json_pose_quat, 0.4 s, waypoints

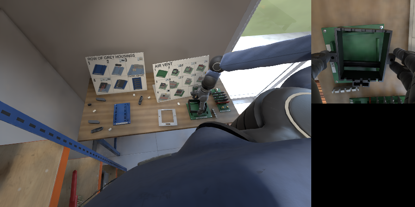R 416 -547 910, 0 0 -100, 88 -47 0, 122, tips 0 -76 177, 15 70 178, -15 68 178. Camera 115 -43 1720, 47 -24 -85, -47 -88 0
{"arm": {"position": [0.416, -0.547, 0.910], "rotation": [0.000, -0.856, -0.516, -0.003], "gripper": 0.122, "thumb": [0.000, -0.076, 0.177], "index": [0.015, 0.070, 0.178], "middle": [-0.015, 0.068, 0.178]}}

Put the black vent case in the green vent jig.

{"arm": {"position": [0.416, -0.547, 0.927], "gripper": 0.108, "thumb": [0.000, -0.060, 0.179], "index": [0.015, 0.057, 0.179], "middle": [-0.015, 0.056, 0.179]}}
